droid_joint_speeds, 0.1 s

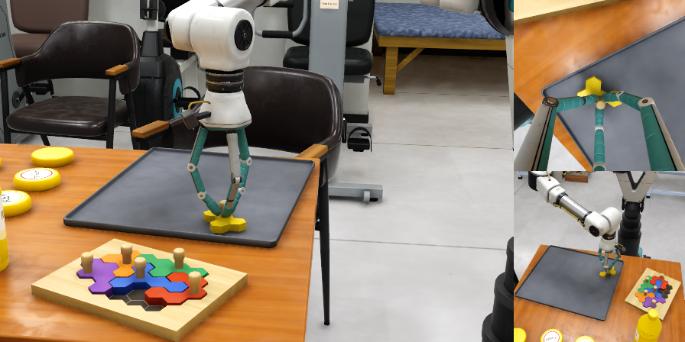R joints 103 33 -107 100 -88 75 -54, 509 -57 34, 0 0 -100, 50 -87 0, 7, tips 0 -8 199, 10 6 199, -9 5 199. Torso joints 251. Camera 291 1029 478, 14 -94 -32, -99 -16 1

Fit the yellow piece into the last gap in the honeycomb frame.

[0.15, 0.04, 0.11, 0.05, 0.15, 0.17, -0.01, 1.00, 0.000, 0.000, 0.000, 0.000, 0.000, 0.000, 0.000, 0.000, 0.000, 0.000]
